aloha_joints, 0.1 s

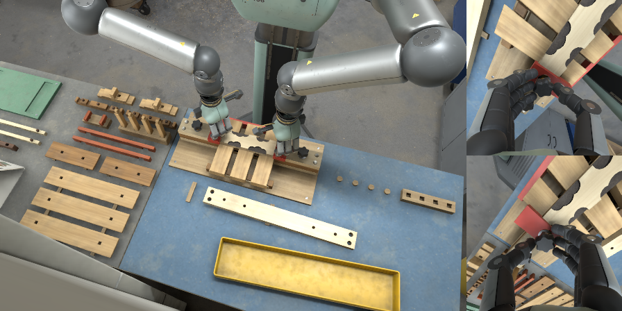R joints 96 30 -112 128 -72 -7 138, 369 -122 105, -1 0 -100, 67 74 -1, 30, tips 0 -23 145, 23 21 146, 0 24 147, -23 21 146. L joints 110 18 -127 128 -55 -3 -137, 371 93 106, 0 1 -100, -86 -50 -1, 29, tips 0 23 144, 23 -19 146, 0 -24 147, -23 -19 146. Torso joints 844. Base. Camera 898 126 1064, -42 -15 -90, -29 96 -3
[1.912, 0.313, -2.217, 2.226, -0.961, -0.050, -2.392, 0.23, 0.000, 0.023, 0.144, 0.023, -0.019, 0.146, 0.000, -0.024, 0.147, -0.023, -0.019, 0.146, 1.678, 0.532, -1.961, 2.240, -1.248, -0.125, 2.409, 0.24, 0.000, -0.023, 0.145, 0.023, 0.021, 0.146, 0.000, 0.024, 0.147, -0.023, 0.021, 0.146, 0.844, 0.000, 0.000, 0.000]

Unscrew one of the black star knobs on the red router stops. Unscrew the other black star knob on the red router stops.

[1.882, 0.335, -2.182, 2.227, -1.003, -0.064, -1.893, 0.11, 0.000, 0.017, 0.143, 0.023, -0.019, 0.146, 0.000, -0.017, 0.145, -0.023, -0.019, 0.146, 1.707, 0.524, -1.997, 2.246, -1.213, -0.123, 1.899, 0.11, 0.000, -0.014, 0.142, 0.023, 0.017, 0.145, 0.000, 0.015, 0.145, -0.023, 0.017, 0.145, 0.844, 0.000, 0.000, 0.000]
